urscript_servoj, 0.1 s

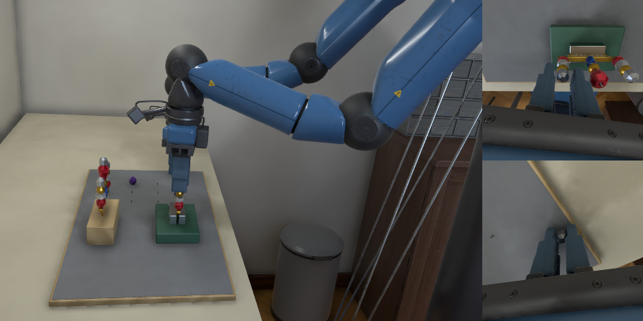R joints 1 30 51 0 -81 -168, 603 -227 25, 0 0 -100, -23 -97 0, 14. L joints -14 23 83 0 -106 -166, 557 101 135, 0 0 -100, 0 -100 0, 23. Torso joints 744. Camera 474 943 514, -3 -93 -36, -100 0 9
servoj([0.0243, 0.5310, 0.8832, 0.0042, -1.4160, -2.9330]) # right
rq_move(217) # right
servoj([-0.2364, 0.3963, 1.4485, -0.0014, -1.8423, -2.9060]) # left
rq_move(193) # left
set_torso([0.744])

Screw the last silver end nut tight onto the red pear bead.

servoj([0.0244, 0.5224, 0.9228, 0.0042, -1.4466, -2.9330]) # right
rq_move(255) # right
servoj([-0.2365, 0.4007, 1.4695, -0.0014, -1.8674, -2.9059]) # left
